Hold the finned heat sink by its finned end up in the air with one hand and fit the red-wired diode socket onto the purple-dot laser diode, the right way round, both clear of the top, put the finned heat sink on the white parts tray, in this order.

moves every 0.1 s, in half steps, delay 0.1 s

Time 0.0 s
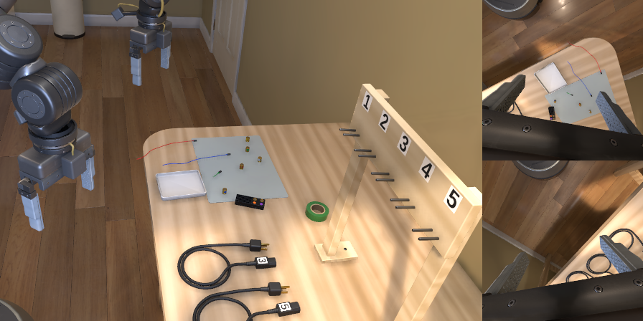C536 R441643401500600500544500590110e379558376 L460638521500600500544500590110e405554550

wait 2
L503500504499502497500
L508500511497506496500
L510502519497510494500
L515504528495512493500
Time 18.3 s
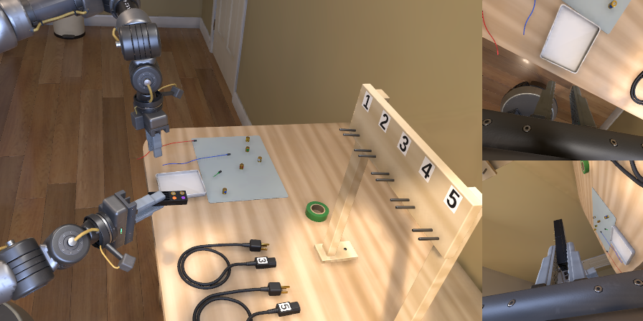C536 R481665436572498569491599512015e379667352 L468682502510599497549492413024e430598555

R544472460523522491500 L535524602503516508500
R534480466519518494500 L536526604502516510500
R524484476514514494500 L536526607502516510500
R512492486 L535526606502516510500
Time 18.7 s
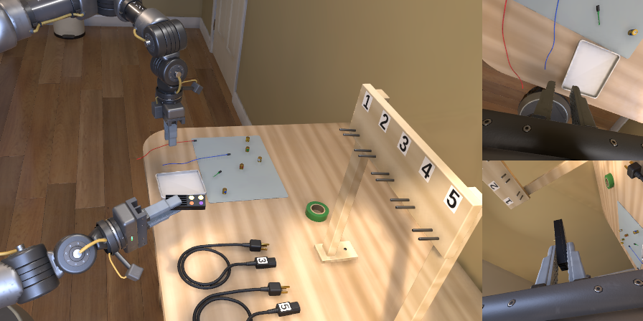C536 R490660428581485557499596527015e378670357 L476687523503600497540496408024e426602560

R505496496503504499500 L536524604501516507500
L537526603503514508500
L537526598503514508500
L533528587501514507500e535518464
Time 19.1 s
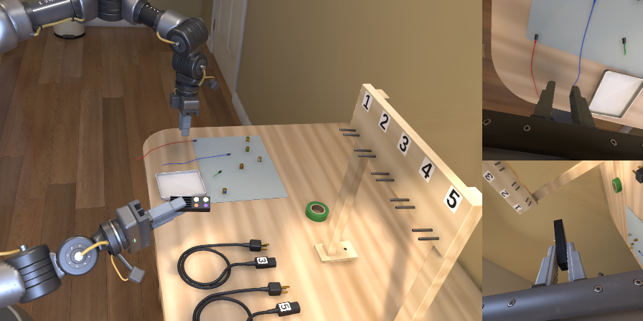C536 R491659427582483555500596529015e378670358 L483693545496600497530498405024e430604556

L526534570502512505500e536526462
L518538548503508504500e532532469
L510540523e521532477
L503536508e508530489
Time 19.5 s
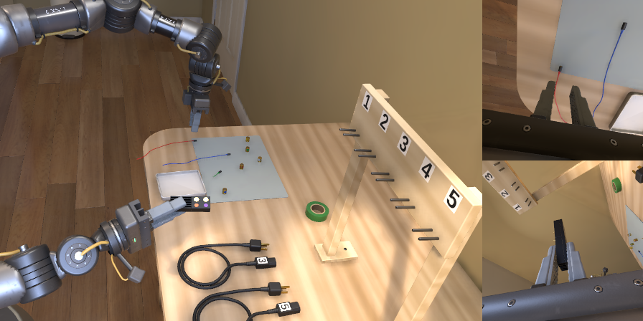C536 R491659427582483555500596529015e378670358 L487700558491600498523500403024e436610550

L502526501e505520496
L501512498
hold
L498500499
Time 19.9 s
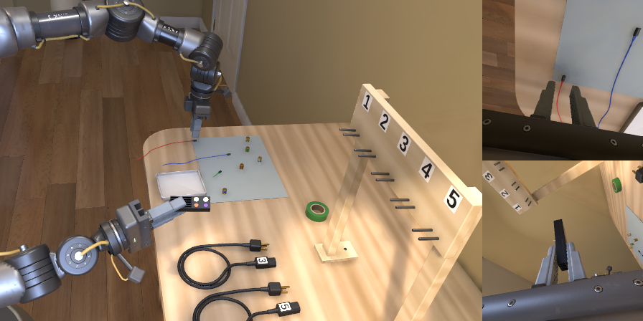C536 R491659427582483555500596529015e378670358 L488704558491600498523500403024e437613549

hold
hold
L500504500500502500496
L498506499
L496512498
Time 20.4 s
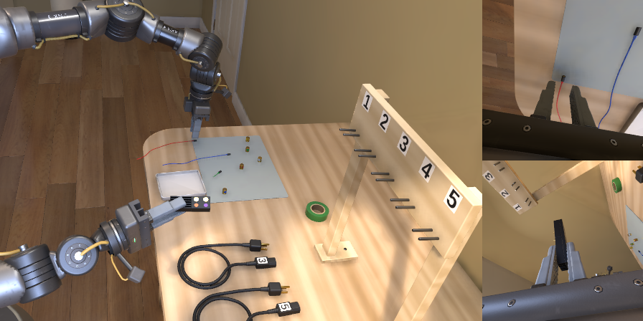C536 R491659427582483555500596529015e378670358 L488705559491600498522500403024e437613549

L496516500
L496520500500502500500
L496520500
L498518499500502500500
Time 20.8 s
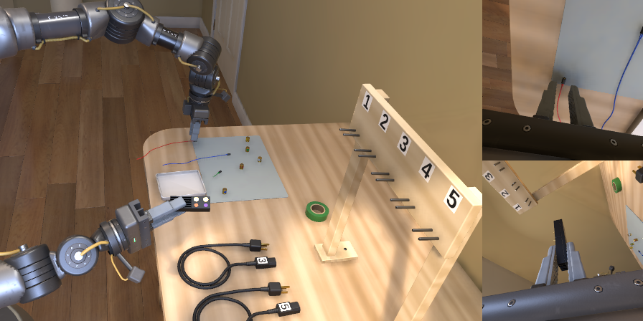C536 R491659427582483555500596529015e378670358 L487709558491600498521500402020e437615549

L498512499
L498508499
hold
hold
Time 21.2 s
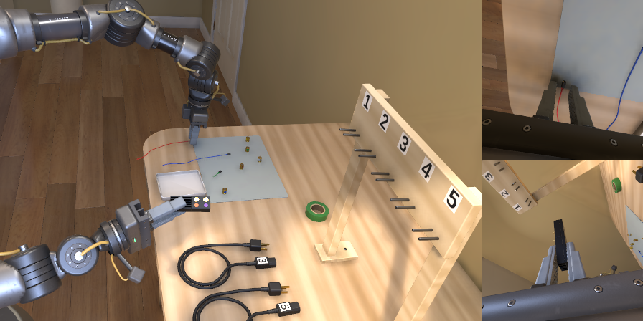C536 R491659427582483555500596529015e378670358 L486711558491600498521500402020e437616549

L500500500
L500500500500500500480
hold
hold
hold
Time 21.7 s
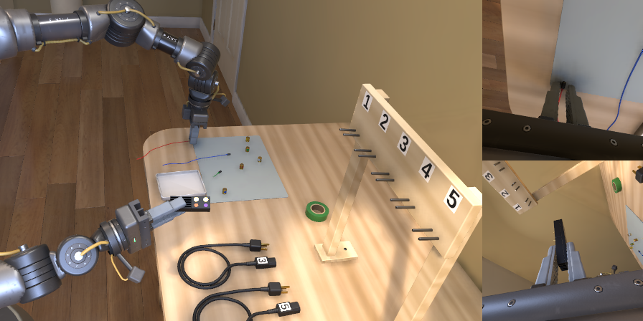C536 R491659427582483555500596529015e378670358 L487711558491600498521500402006e437616549

hold
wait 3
L500492500
L500480500
L498462499
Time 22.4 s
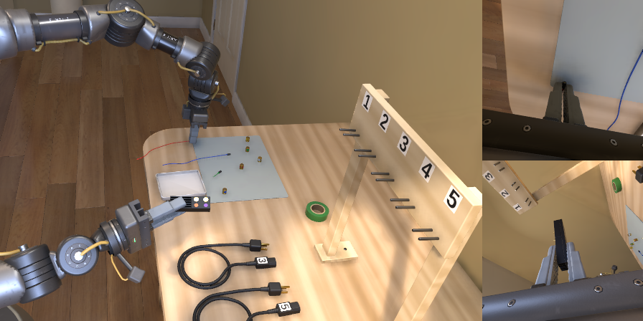C536 R491659427582483555500596529015e378670358 L487710558491600498521500402005e437615549

L499448497
L500436487497496501500
L501430473493492501500
L502428454487486502500
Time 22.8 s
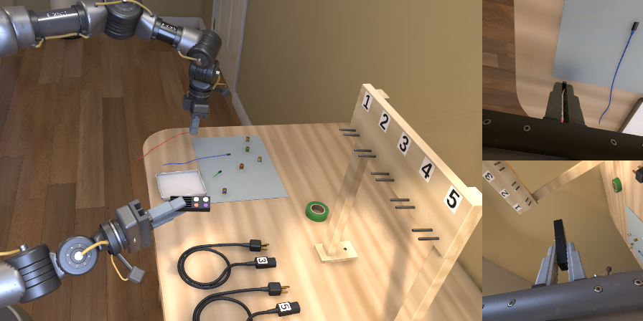C536 R491659427582483555500596529015e378670358 L487699557492600497523499403005e435610551

L505428435483482502500
L508430416480478503500
L507430404476474503500e496464498
L506430402475474505500e497464496
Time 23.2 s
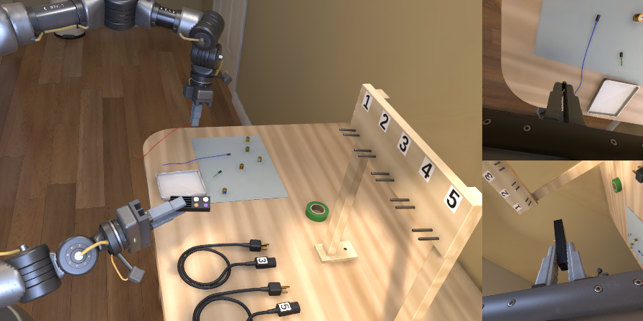C536 R491659427582483555500596529015e378670358 L488685543492598484536488407005e434604551

L508430403473474504500e496468498
L508434403475472505500e496476500
L510438404474472507500e496478500
L510444404473474508500e499486497
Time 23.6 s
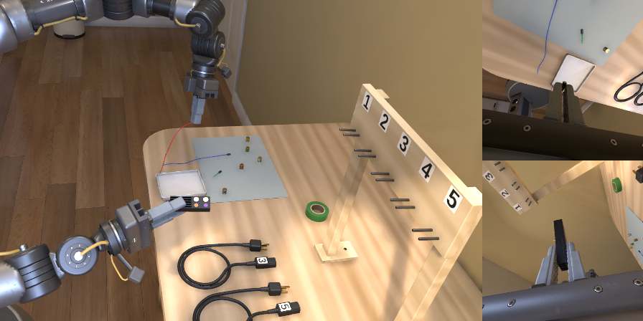C536 R491659427582483555500596529015e378670358 L490671523494594466553474419005e433598551

L510448404472476510500e502496496
L508452403472474510500e499504502
L509452405471474512500
L509452405471474512500
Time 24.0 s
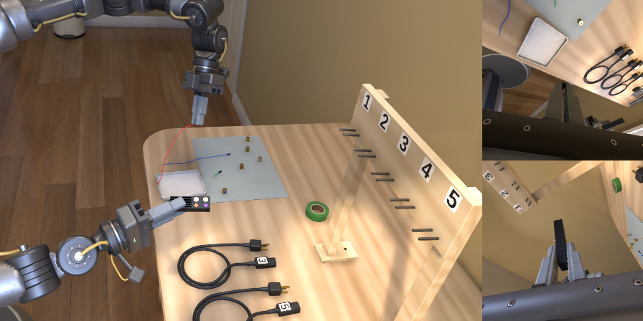C536 R491659427582483555500596529015e378670358 L492661503495585448569465436005e433598551

L511456406471476512500
L512464409472478515500
L512468412471478516500
L511474415471478516500
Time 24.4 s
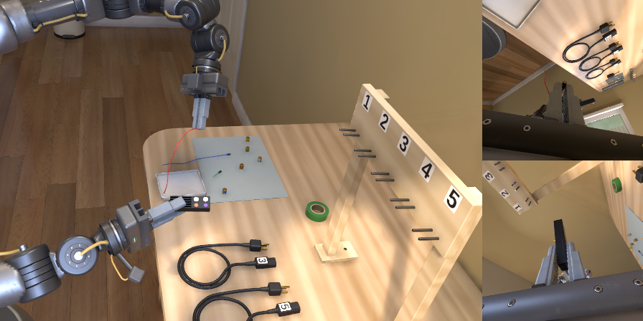C536 R491659427582483555500596529015e378670358 L494652484497573432581462456005e434601551

L510478417470480518500
L511478418470480518500
L511480418470480518500
L510484420470482518500
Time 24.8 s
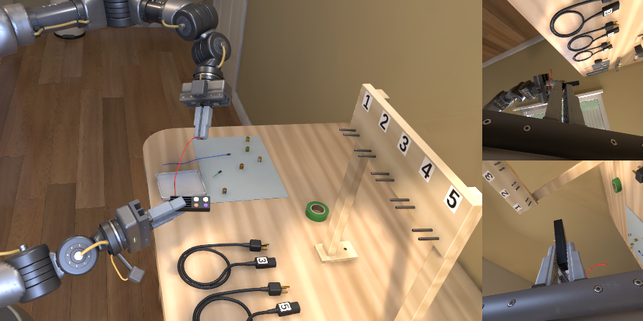C536 R491659427582483555500596529015e378670358 L496647467499558419591467475005e436608550

L510490424469482520500
L512496430470484523500
L511502431470486523500
L511506431470488523500
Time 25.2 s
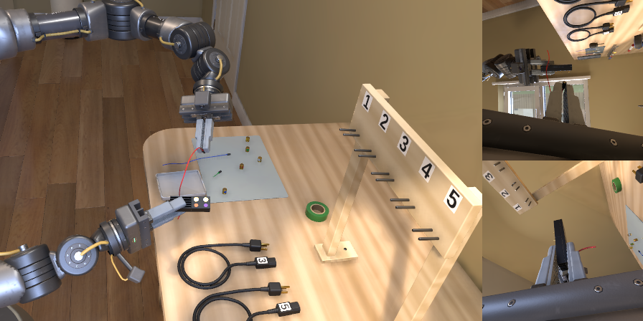C536 R491659427582483555500596529015e378670358 L498645452501541409597478492005e438616547

L511506431470488523500
L512508434472488519500
L510510438476490517500
L506514445482492513500
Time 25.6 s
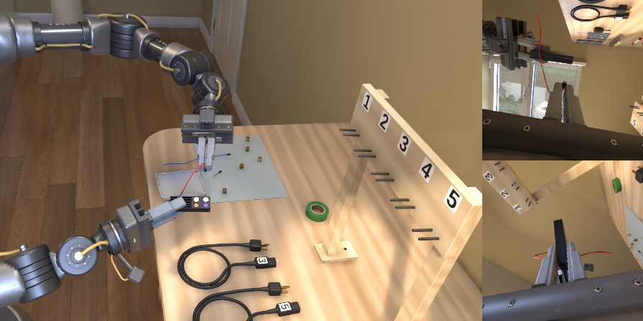C536 R491659427582483555500596529015e378670358 L500647438504523403600492502005e441627541

L504516450489494508500
L504516462
L502512470
L500508482500500500500
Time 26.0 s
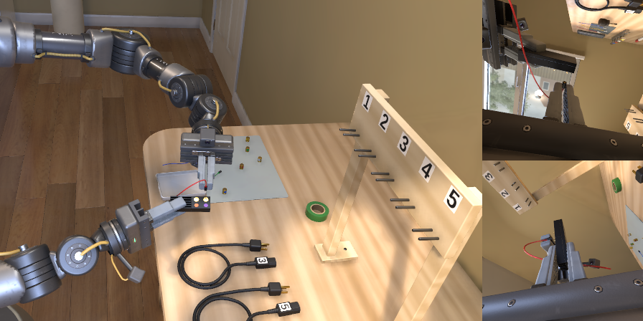C536 R491659427582483555500596529015e378670358 L501650429506516401600498506005e443632536

L498506490
L499502497
hold
hold
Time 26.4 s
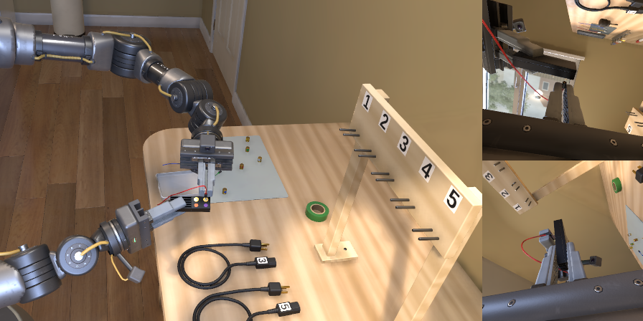C536 R491659427582483555500596529015e378670358 L501651427506516401600498505005e443632535

L500500500
L500502500499502502500
L500504500
L502506501
L502508501
R498498499501500498500 L499508502502500501500
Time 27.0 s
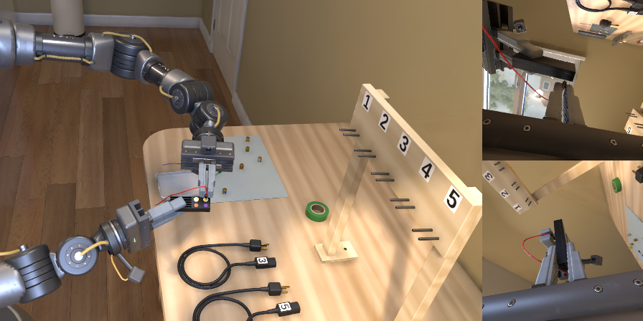C536 R491659427582484555500596529015e378670358 L501651427505515401600499505005e444633535

L498510504501498503500
L500512504
L500516504
L500516504
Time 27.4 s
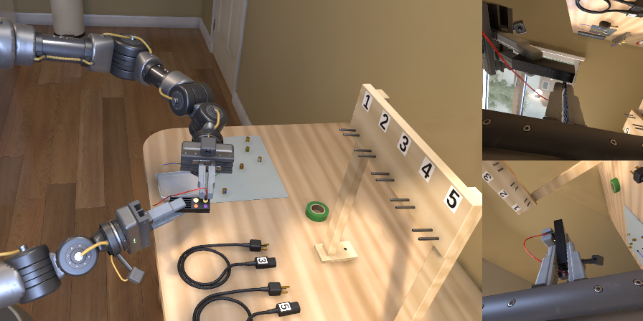C536 R491660427582485555499596528015e378670358 L501653428505515401600500505005e443634535

L500516504503500504500
L500514504
L500512504
hold
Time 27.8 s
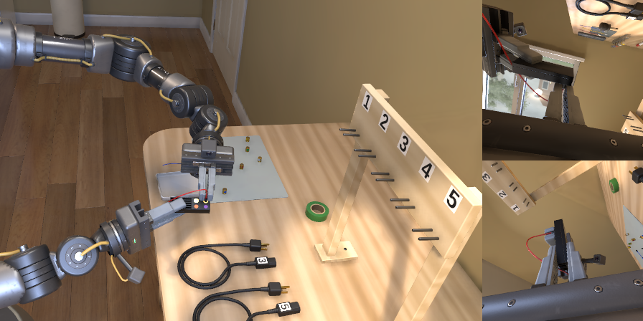C536 R491660427582485555499596528015e378670358 L502654428505515401600501505005e443634535

hold
L499506502
L500504500503498499500
L500500500e500486504
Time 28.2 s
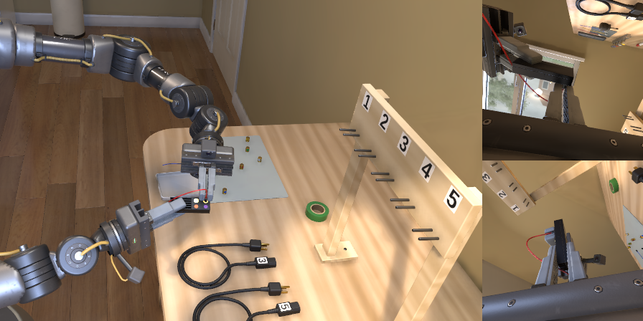C536 R491660427582485555499596528015e378670358 L501654428505515401600501505005e443634535

L498496499504500497500e501486503
L498494499
L498496499
hold
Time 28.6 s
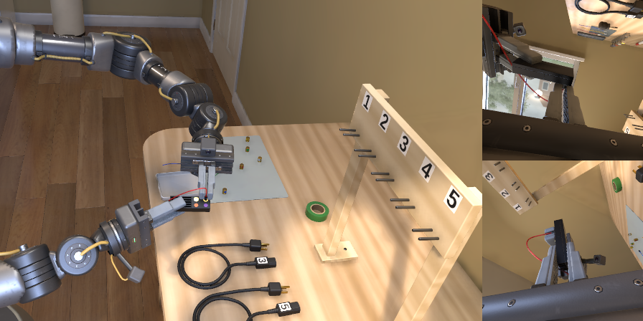C536 R491659427582483555500596529015e378670358 L501653428505516401600499505005e443633535

L500498500
hold
hold
L500500500498500499510
L500500500498500499507
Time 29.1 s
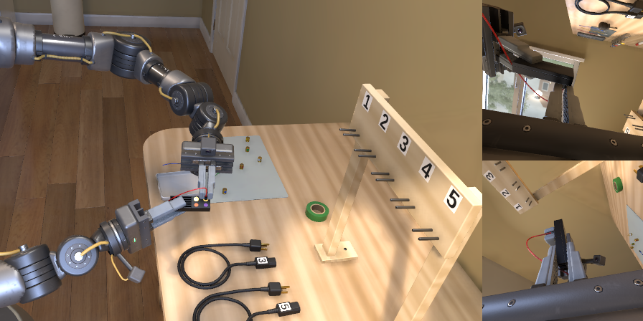C536 R491659427582483555501596529015e378670358 L501653428505516401600499505005e444632535

hold
hold
L499498502
L499498506
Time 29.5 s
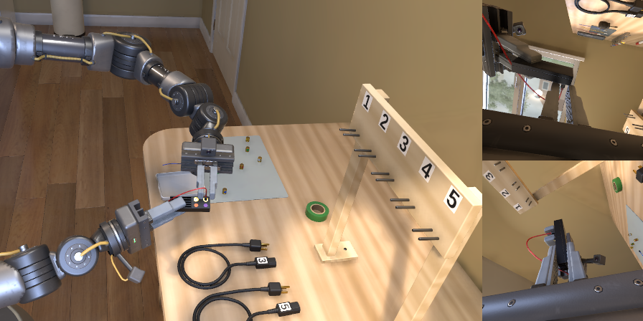C536 R491659427582483555501596529015e378670358 L502653428505516401600499505012e443633535

L497496514
L496494525501502498500
R499500502497498501500 L497494532504504497538
R498502504494496499500 L497494532505510494500
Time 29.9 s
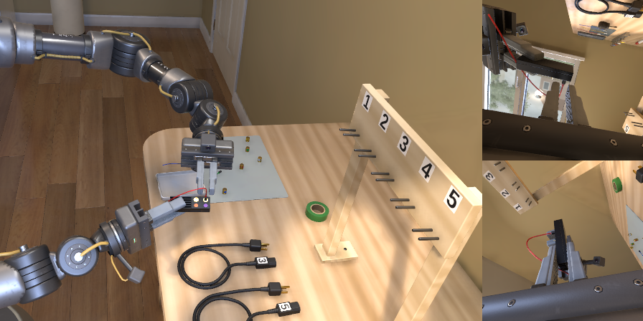C536 R490659427582483555500596528015e378670358 L501652432504516401600498504012e442631538

R500504504489496499500 L495494527507516490500
R499508506485494499500 L493494521509522487500
R498510508482492500500 L493496517511526483500
R498510508482490500500 L493498514515528481500
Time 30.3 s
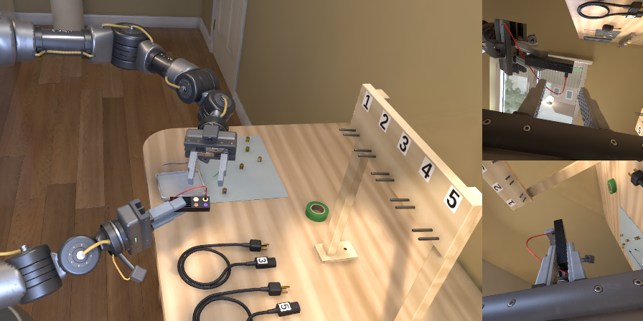C536 R490661429579489560500598519015e380667356 L500651437492522403599489489050e444625536

R498510508482490500500 L491500513516528479500
R498508508480492499500 L491500513516528479500
R498510508479492501500 L491502513516528479500
R500510509479492501500 L494504512516526479500
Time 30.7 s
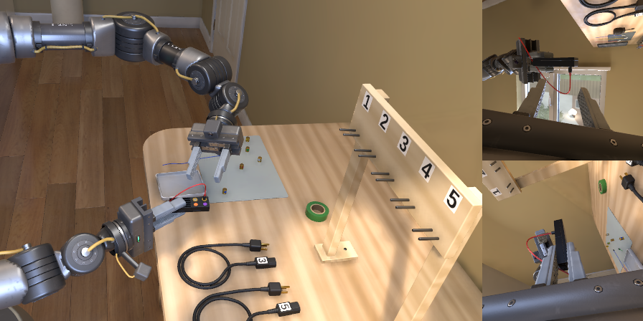C536 R490663431575497566499600505015e382662354 L498652440478535409592477469050e448615529

R500510509481492501500 L494506512515526476500
R497510510480490499500 L494508512516524474500
R497510510480490499500 L494508512517522475500
R498508508480492499500 L493510510517522475500
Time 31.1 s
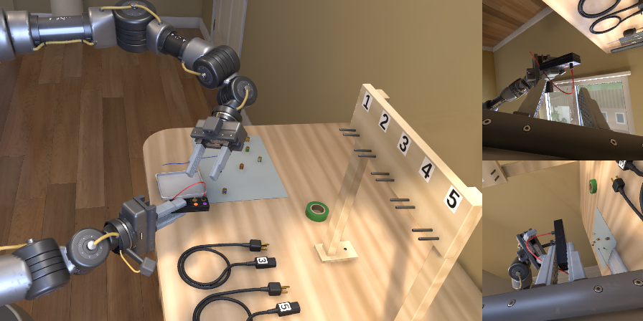C536 R490665432571506570500600491015e385656353 L497653443470548418581467451050e450605522

R497508510481492501500 L494510508517522475500
R498508508481492501500 L495512509517522475500
R499510511480490499500 L496514507520520474500
R499510511480490499500 L495514504519518472500
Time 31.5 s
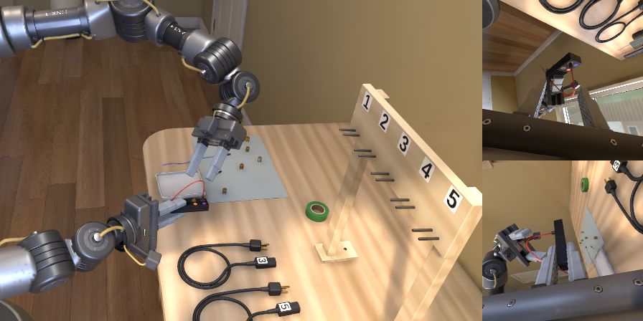C536 R490667434567516573500598478015e388650353 L496656445468563429565460435050e451596516

R499508511480490499500 L495514504519518472500
R497508510479492501500 L495514504518518474500
R497508510482492500500 L497514501520516474500e499474477
R499508506484492501500 L500514500519512476500e499482481
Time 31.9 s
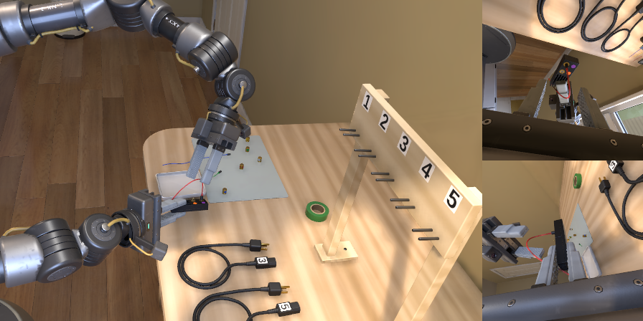C536 R490669437562526574503594465015e391644355 L496659445474577442549459423050e450589512

R499508506487494500500 L500512500515510481500e499488488
R500504504491496500500 L500508500509508487500e499492493
R498502504496498500500 L498502499505504494500e500496496
L498500499
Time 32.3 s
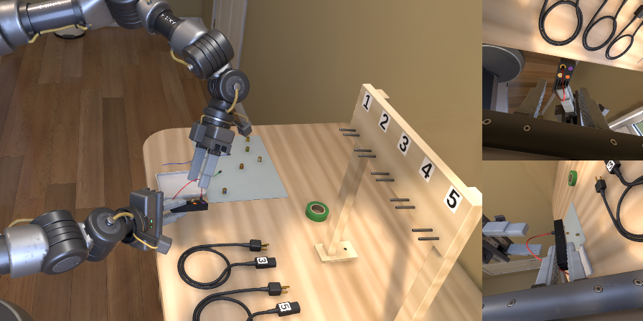C536 R489671438560531574504591459015e392641356 L496661445479584449540460418050e450587510

hold
hold
hold
L498504499
L498508495
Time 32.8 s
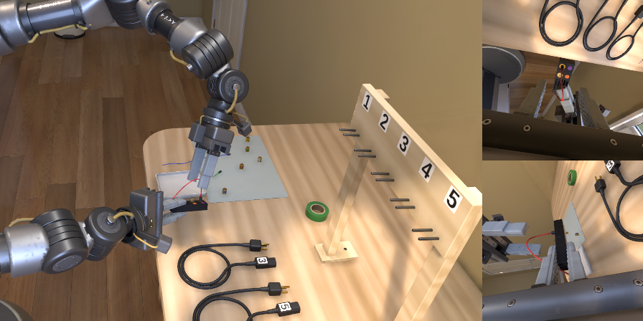C536 R489670438560531574504591459015e392641356 L496661445479584450541461418050e450588510

L496514491
L494520486e506522497
L491528482
L492532480
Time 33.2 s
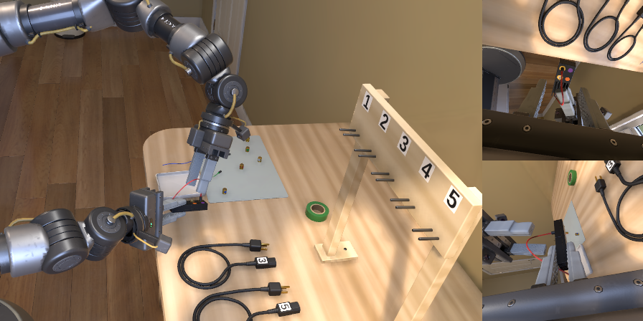C536 R489670438560531574504591459015e392641356 L495663444479584450541461417050e450590509

L492530480
L491524482
L493518487
L497512494
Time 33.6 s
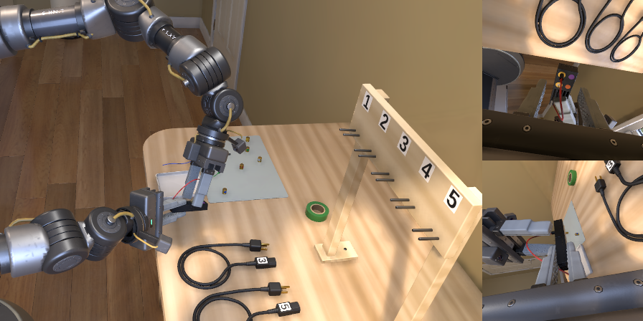C536 R489670438560531574504591459015e392641356 L493670439479584450541461417050e452595508

hold
L499500497
L498498499501500498460
L498498499501500498460
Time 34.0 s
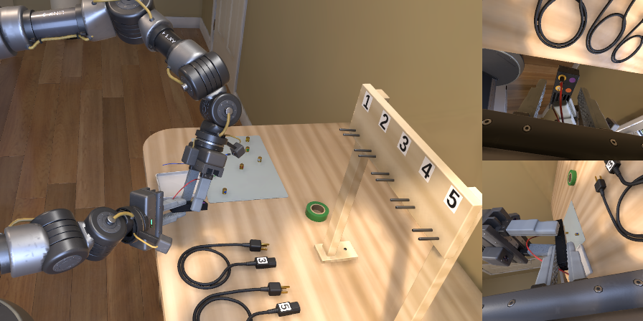C536 R489670438560531574504591459015e392641356 L493671439480584450541461418050e452595508

L500498500500500500460
L500500500500500500460
L500500500500500500471
hold
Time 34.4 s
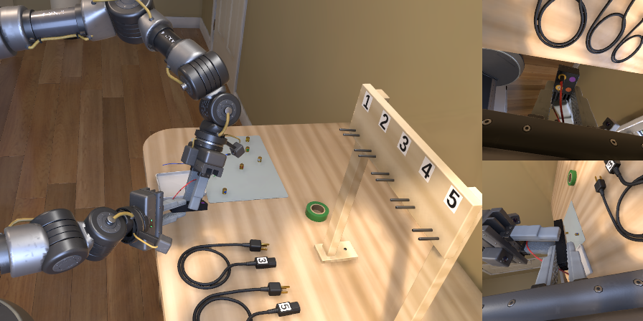C536 R489671438560531574504591459015e392641356 L493671439480584450540461417027e452595508

hold
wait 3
R500500500500500500524
hold
hold
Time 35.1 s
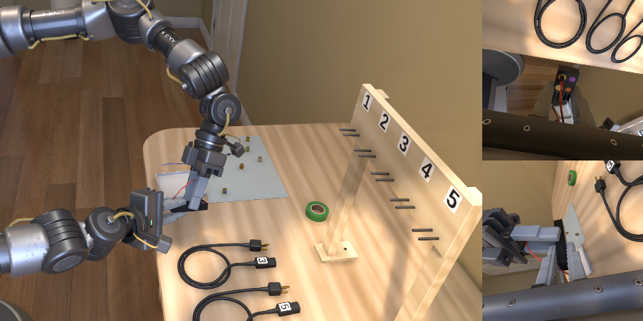C536 R489670438560531574504591459029e392641356 L493671439480584450540461417027e452595508

hold
hold
hold
R497498496
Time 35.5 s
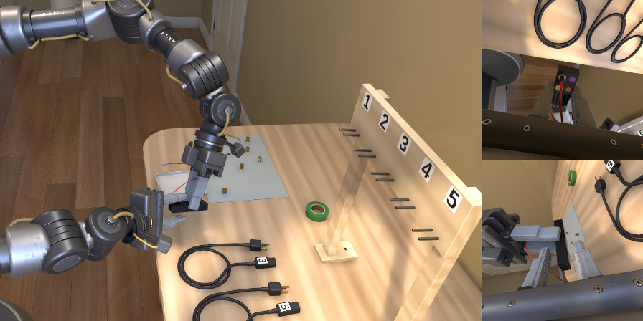C536 R490671438560531574504591459039e392641356 L493671439480584450540461417027e452595508

R493496492
R488492485 L499500502
R481490476 L498500504
R474486468 L495502513503502499500
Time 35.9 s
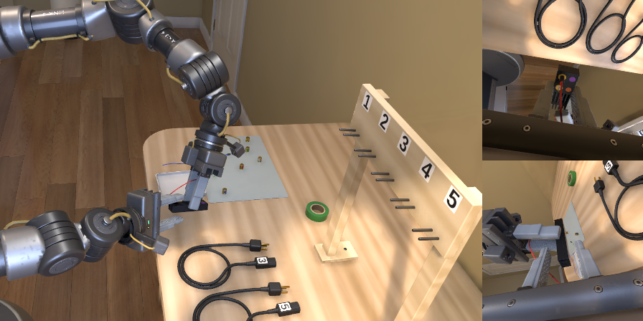C536 R487669435560531574504591459039e391642352 L493671439480584450540461417027e452595508

R469482456 L491506529504502500500
R467480451 L485512551509504500500
R469482452 L479520575515504501500e492496532
R475486462 L474522593518506500500e491502538
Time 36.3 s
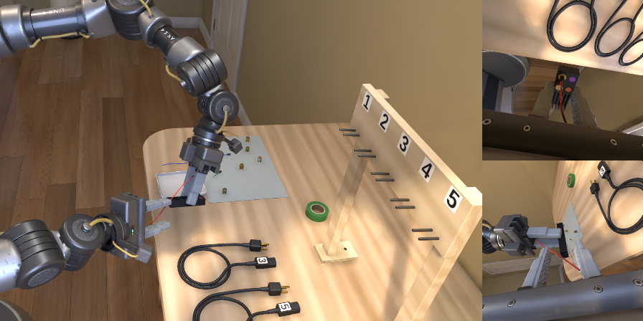C536 R481666426560531574504591459039e387642339 L490674449479587456538466414027e451594513

R484490471 L471524602521506499500e490506545
R490492484 L472524605521508499500e489510546
L473524608522508500500e488504541
L473526608521508502500
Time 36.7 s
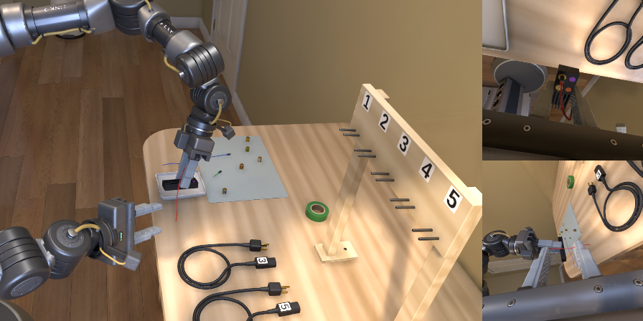C536 R479664422560531574504591459039e385641335 L486678467478592467535476409027e449595521

L473524608522506500500
L472524605521506502500
L475524604521506502500
R500500500 L481530592518506500500
